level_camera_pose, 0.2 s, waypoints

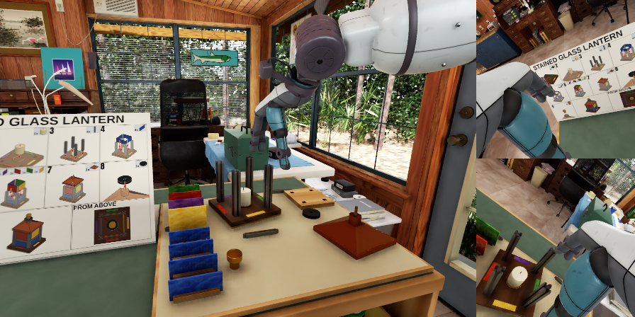R 75 140 577, -2 100 6, -34 -6 94, 119, tips 22 -14 152, 34 130 154, 9 130 154. L -364 -37 259, 0 100 0, 57 0 -82, 119, tips 22 14 152, 30 -130 154, 6 -130 154. Base. Camera 311, 0 26 97, 100 0 0
R519535394498600506466494594119t500500500i500500500m500500500 L409491315500600500557500418119t500500500i500500500m500500500 B500500500

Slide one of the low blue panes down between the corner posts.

R519534394498600506466494594109t500511501i500492501m500493500
